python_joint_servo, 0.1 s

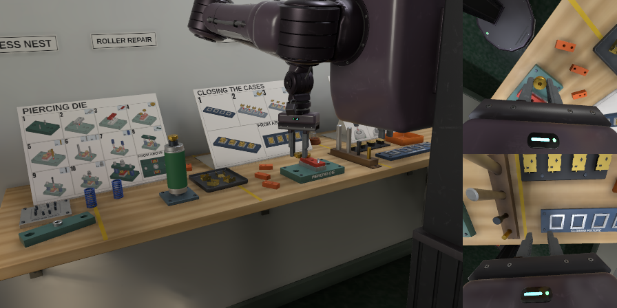R joints 110 74 -123 112 -76 0 123, 405 -362 91, 0 0 -100, 7 -100 0, 30. L joints 101 13 -110 106 -70 5 126, 394 7 91, 0 1 -100, 82 57 0, 27. Torso joints 781. Base. Camera -466 633 399, 87 -41 -28, -44 -90 -5
right.servo_j([1.928, 1.294, -2.139, 1.960, -1.323, 0.004, 2.143])
right.gripper.move(0.030)
left.servo_j([1.759, 0.235, -1.924, 1.850, -1.229, 0.091, 2.206])
left.gripper.move(0.027)
torso.move(0.781)
base.move(0.000, 0.000, 0.000)

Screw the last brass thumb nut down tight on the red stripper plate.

right.servo_j([1.925, 1.292, -2.140, 1.959, -1.320, 0.003, 2.144])
left.servo_j([1.768, 0.085, -1.899, 1.733, -1.232, 0.139, 2.509])
left.gripper.move(0.000)
torso.move(0.782)
